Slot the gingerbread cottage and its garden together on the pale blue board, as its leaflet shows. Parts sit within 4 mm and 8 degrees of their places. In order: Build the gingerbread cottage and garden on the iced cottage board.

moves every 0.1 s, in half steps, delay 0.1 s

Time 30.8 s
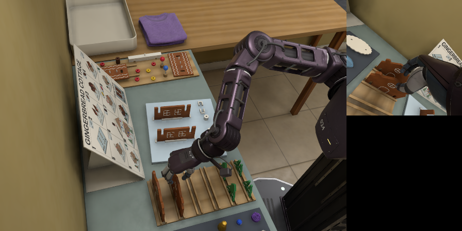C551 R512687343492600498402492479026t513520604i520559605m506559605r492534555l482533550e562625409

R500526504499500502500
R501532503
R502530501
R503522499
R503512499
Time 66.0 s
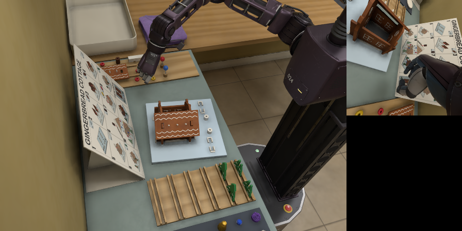C551 R485688445481594528471521407008t514525591i515554591m505536562r491534555l482533550e546628499

B506441540
B506443538
B505447536
B504452533
B504458529
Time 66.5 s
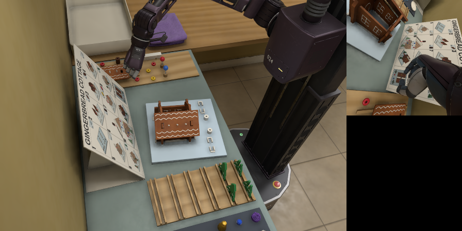C551 R472688450477594524485521403008t514525591i515554591m505536562r491534555l482533550e524628513

B504463525
B503469520
B502476516
B501484511
B500491506
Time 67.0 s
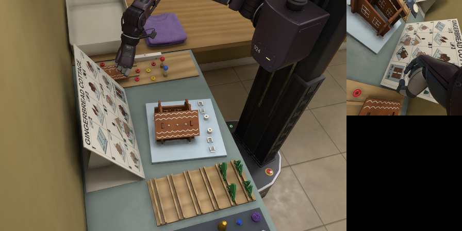C551 R464688452475594523493521403008t514525591i515554591m505536562r491534555l482533550e510628519

hold
hold
R503498499
hold
hold
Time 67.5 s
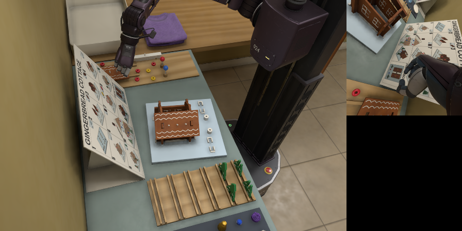C551 R464688452475594523493521403008t514525591i515554591m505536562r491534555l482533550e508628520

hold
hold
R490502515496504499500
R475506533492510497500
R460516551488518493500
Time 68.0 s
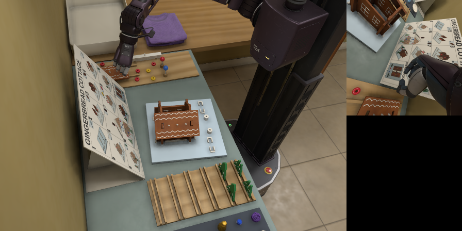C551 R462689454476595521491520402008t514525591i515554591m505536562r491534555l482533550e508628521

R452524561482526491500
R449532562481530489500
R450536560481530489500
R453544557483530487500e500536513
R457550552483530487500
